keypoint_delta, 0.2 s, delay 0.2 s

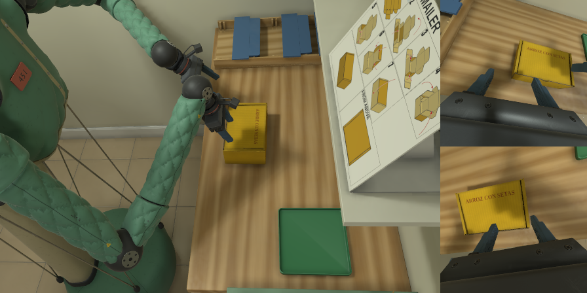R -89 1008 841, 35 94 6, -3 7 -100, 70. L -139 1000 1039, 70 71 -7, -9 -1 -100, 80. Base. Camera 1161, -9 79 61, 99 12 0

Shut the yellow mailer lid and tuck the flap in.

R481472462509496513507497486 L500500500 B500500500
